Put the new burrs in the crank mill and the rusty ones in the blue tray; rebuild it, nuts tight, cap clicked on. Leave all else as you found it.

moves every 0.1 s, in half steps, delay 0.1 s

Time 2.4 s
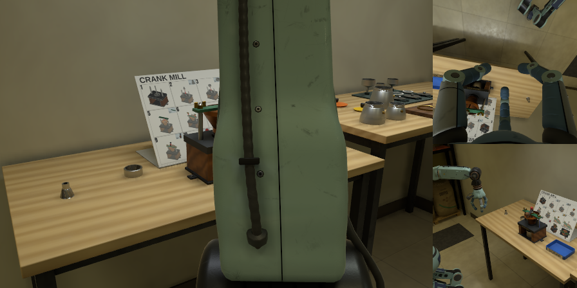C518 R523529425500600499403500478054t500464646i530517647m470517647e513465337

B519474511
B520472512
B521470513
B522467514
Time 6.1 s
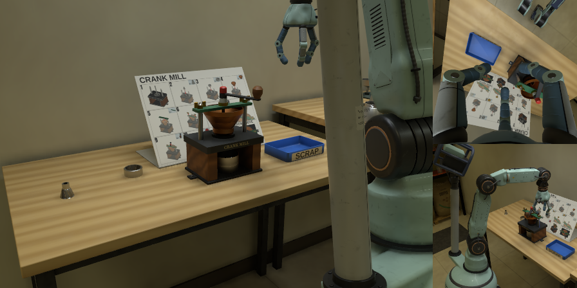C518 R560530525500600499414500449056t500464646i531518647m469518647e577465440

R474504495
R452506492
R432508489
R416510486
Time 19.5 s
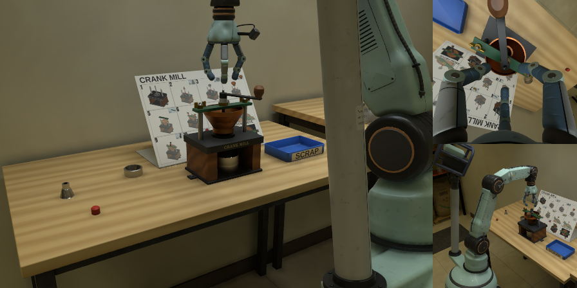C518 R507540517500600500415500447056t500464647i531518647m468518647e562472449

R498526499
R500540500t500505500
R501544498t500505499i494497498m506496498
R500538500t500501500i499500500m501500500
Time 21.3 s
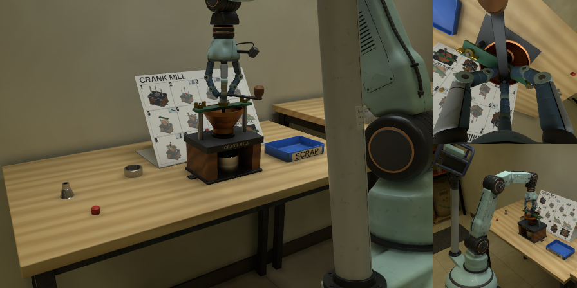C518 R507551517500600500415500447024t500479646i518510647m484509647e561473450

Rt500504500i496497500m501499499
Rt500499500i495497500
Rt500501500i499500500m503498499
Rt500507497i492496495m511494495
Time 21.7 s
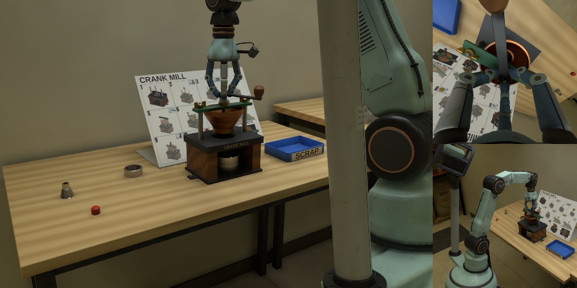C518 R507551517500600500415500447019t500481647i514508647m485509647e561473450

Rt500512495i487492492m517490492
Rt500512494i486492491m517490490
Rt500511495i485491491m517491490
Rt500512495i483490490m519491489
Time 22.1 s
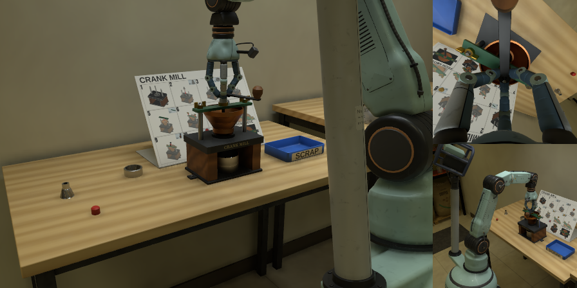C518 R507551517500600500415500447014t500484646i513508646m487507647e561473450

R503498499500502500500t500513493i482489488m521490487
Rt500514493i481488488m522489487
hold
R501496498499500497500i481488487
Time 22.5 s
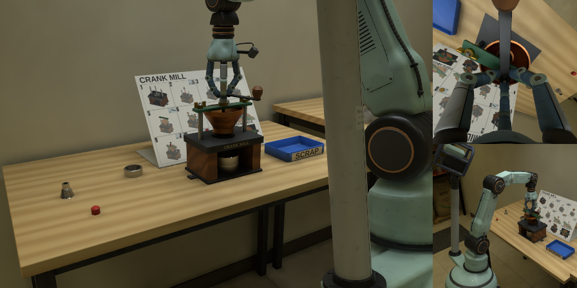C518 R507551517500600500415500448014t500484646i513508646m487507647e561473450

R500492500498500495500
R500486500496500492500
R500478500495500490500
R504464499496502492500t500509496i487491492m516493492
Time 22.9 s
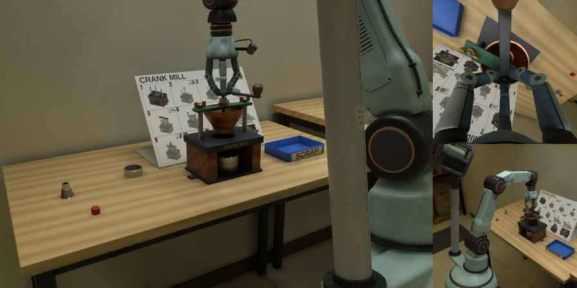C518 R507549517504600498415502448014t500484646i513508646m487507647e560474451

R509446499497506497500
R530454500500526500500
R561484500502558501500i485492492m515494492
R585512500502580501500t500512494i483491490m517493490
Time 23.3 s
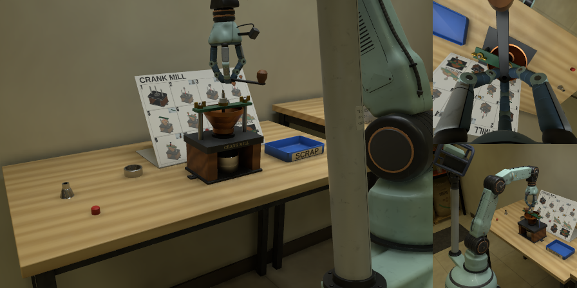C518 R512540517505600496408503461014t500483646i514507646m488507647e561473451

R594524498501588503500t500513493i481490488m518491489
R592532498501586503500t500515493i479489487m520490488
R591542500500588500500t500514492
R589552499498586499500
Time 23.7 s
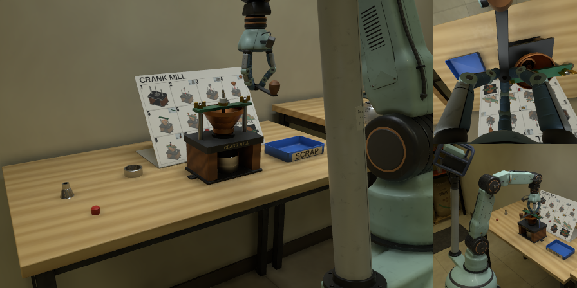C518 R532547517501600495403502526014t500484646i514507646m488507646e570468444

R585560500497582501500
R578568499497574501500
R570576499498566499500
R561586500498558499500
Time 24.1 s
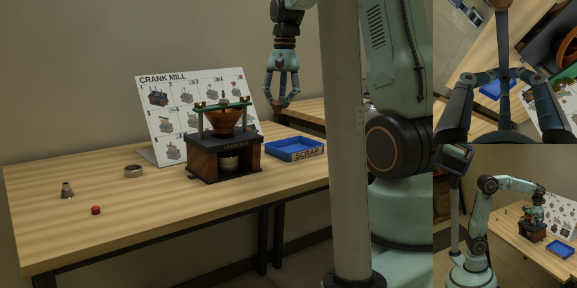C518 R549561516496600494435502576014t500484646i514507646m488507646e575466442

R551592500496550499500
R540596499496540499500
R532600500498530499500
R522600499500520500500
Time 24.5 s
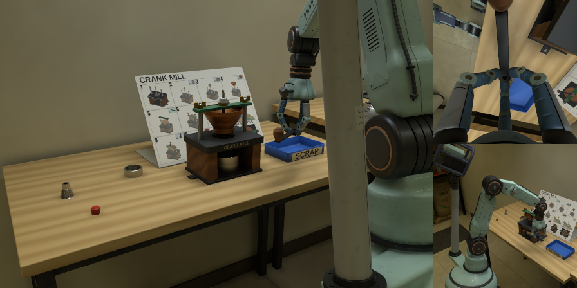C518 R560581516495600493465504593014t500484645i514507646m488507646e575468448

R515598501500514500500
R508584501500508500500
R503564499t500514493i478489486m519491488
R501544498
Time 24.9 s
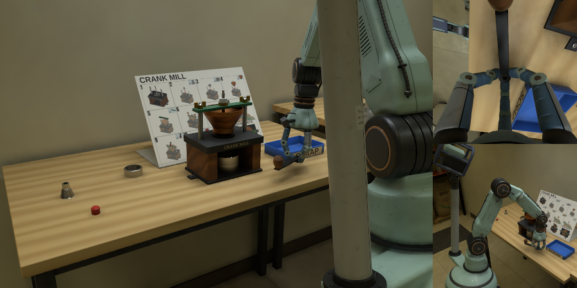C518 R563601516494600493474505596014t500484645i514507646m488507646e573474460

R500530500
R499518502
hold
Ri478490486m518492490
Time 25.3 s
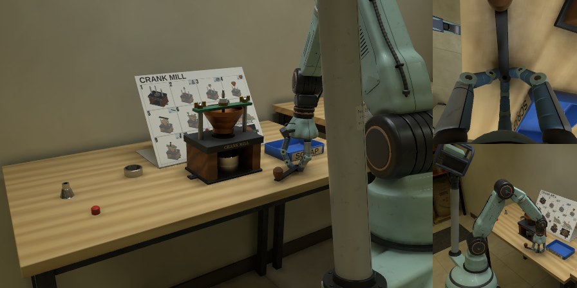C518 R563607516494600494474504596013t500484646i514507646m489506645e573477464

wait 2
Rt500507497i488495494m510496496
R498500499t500499500i500499500m501500500
R498490499t500498500i502501500m498501500
R500474500t500496500i503502500m497502500
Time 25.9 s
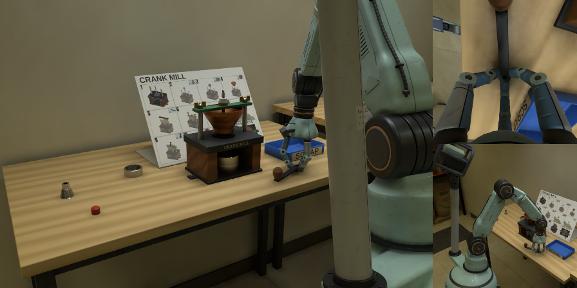C518 R563606516495600494474504596015t500483646i515507647m488507646e572477464

R500446500t500490500i509506499m489506500
R500422500t500481500i517511499m482511500
R501408498t500486500i514509500m484509501
R501402498i508506500
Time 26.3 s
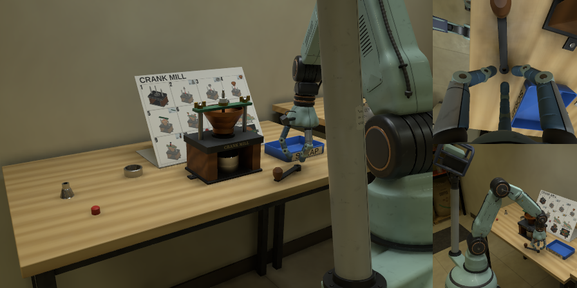C518 R563595516494600494474504596037t500471646i523512646m479512646e574473457

R500398500t500499500
R494400500500496500500
R478404497500488500500
R458410494502476501500
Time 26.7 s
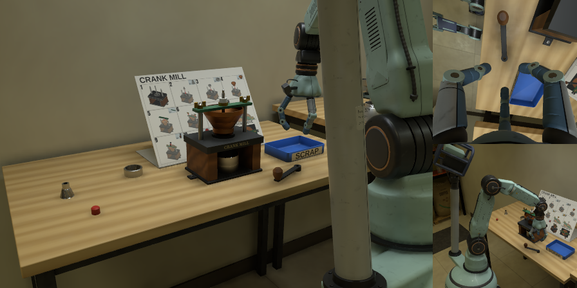C518 R562573516494600494472504596056t500464646i531518646m469518647e576467445

R435426492504464499500
R419440495505456498500
R411452505503456499500
R407456517503456499500
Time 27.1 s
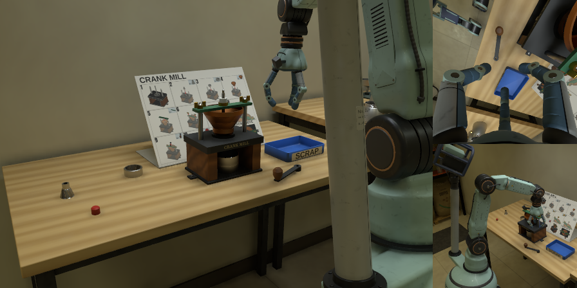C518 R549556515496600496450501586056t500464646i531518646m469518647e576465438

R411462533504460499500
R415466545504466499500
R417470552503468499500
R416472554502470501500
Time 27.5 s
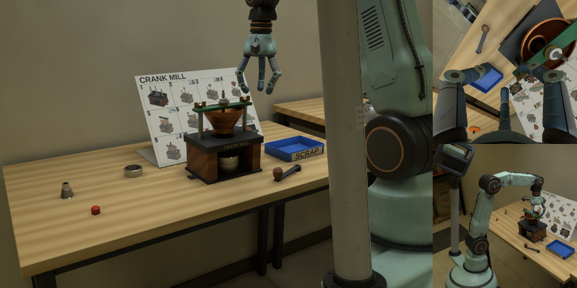C518 R530548521499600498426500568056t500464646i531518646m469518647e570469446

R422480549502472501500
R433490542503474499500
R459508526503484499500
R482518511502494501500
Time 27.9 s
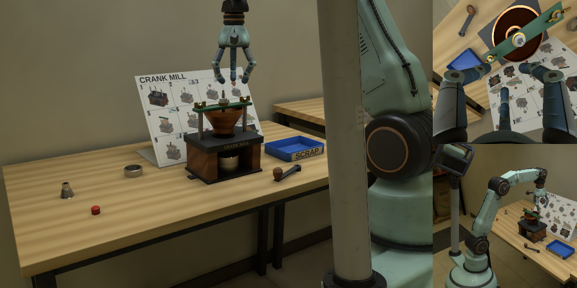C518 R513543532500600499413501550056t500464646i531518646m469518647e560477459

R497512503
hold
hold
hold
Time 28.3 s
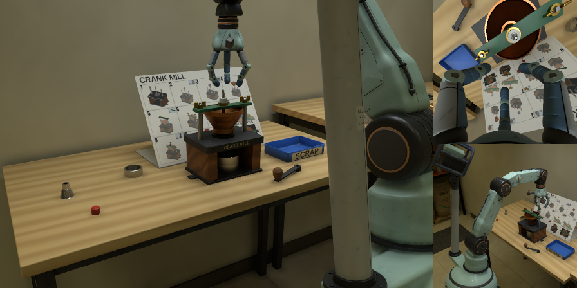C518 R511546533500600500412500548056t500464646i531518646m469518647e558479460

R501508498t500488500i511506500m489506500
R499516497t500476500i521512500m479512500
R497520497t500466500i529517500m471517500
R499522497
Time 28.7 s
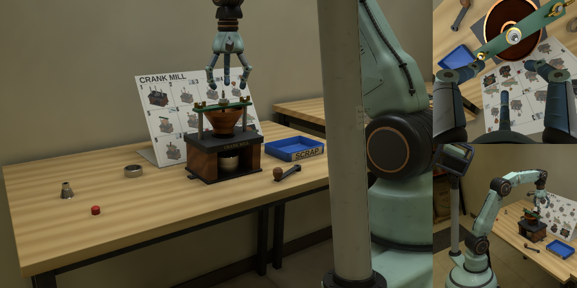C518 R511548533500600500412500548088t500447647i545526647m455525647e558479460

R499526497
R499530497
R498526499
R501522503
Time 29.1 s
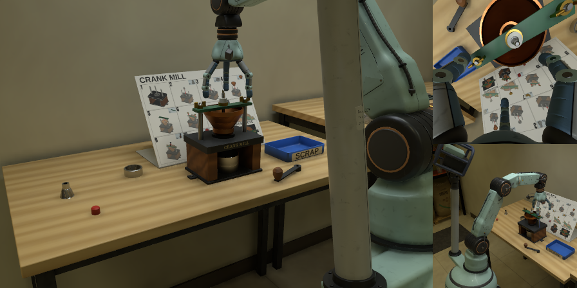C518 R510554532500600500412500548127t500428647i562536646m438535647e558479460

R507512517
R510504531
R498500537
R478500533
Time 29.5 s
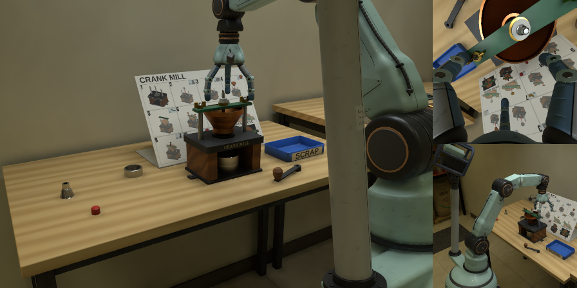C518 R512556537500600500412500548128t500426646i562536646m438535647e557481463

R461500516t500503501
R454500497
R467500474t500505501
R480498459t500505501
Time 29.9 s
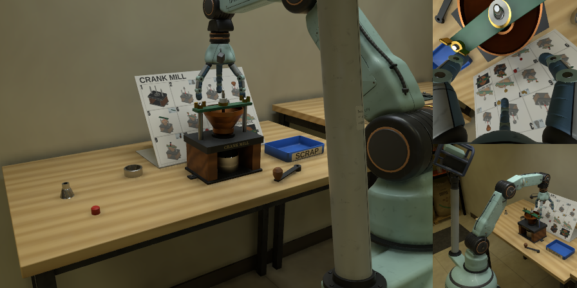C518 R504556539500600500412500548128t500426646i562536646m438535647e553486467

R503498454t500504501
R524500460
R541500480t500498500
R546500503t500496499
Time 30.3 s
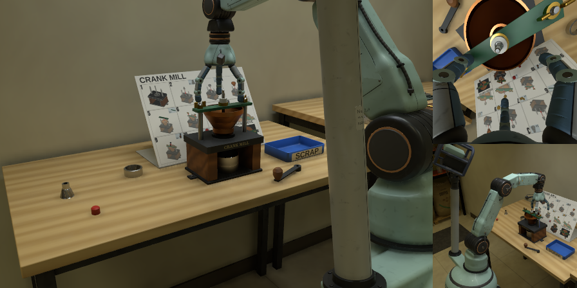C518 R506556531500600500412500547123t500434648i562536646m438535647e555481461

R538500526t500494499
R522498541t500494498
R497500546t500495499
R476500538
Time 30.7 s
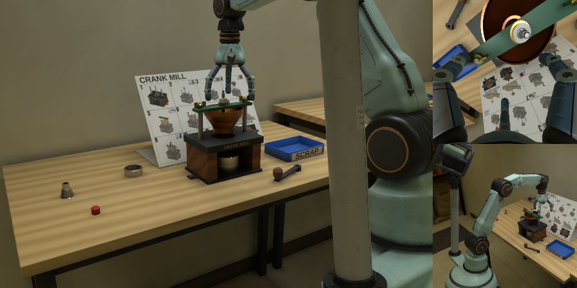C518 R512556536500600500412500548128t500427646i562536646m438535647e558480462

R462500519
R456500500t500503501
R464500477t500505501
R477500462t500506501
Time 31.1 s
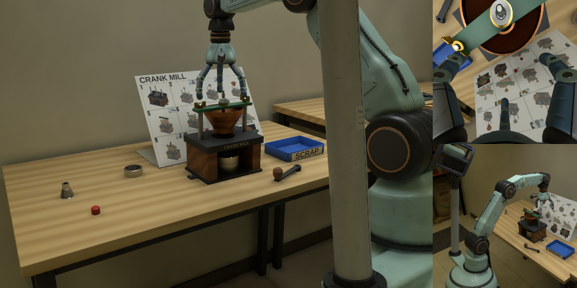C518 R505556540500600500412500547130t500423646i562536646m438535647e553486467

R497500453t500505501
R521498458
R538498477t500498500
R545500499
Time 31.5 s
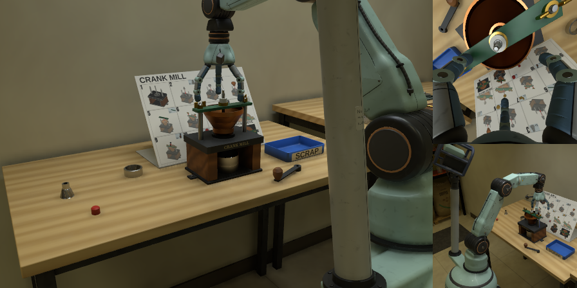C518 R505555531500600500412500547124t500432647i562536646m438536647e555481461

R539500522t500495499
R525500538500500500500t500495499
R501500545t500495499
R480500540
